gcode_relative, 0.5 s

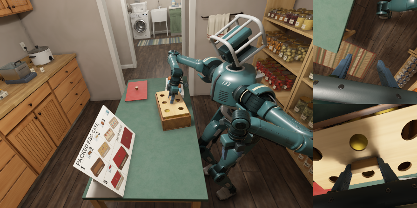R 363 -201 137, 24 -4 -97, 16 99 0, 59. L 290 380 179, 0 0 -100, -99 15 0, 60. Base. Camera 685 765 839, -17 -79 -58, -95 29 -10

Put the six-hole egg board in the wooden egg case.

T1 G91 G1 X-1.4 Y-1.2 Z-9.7 A0.0 B0.0 C0.5 S49.3
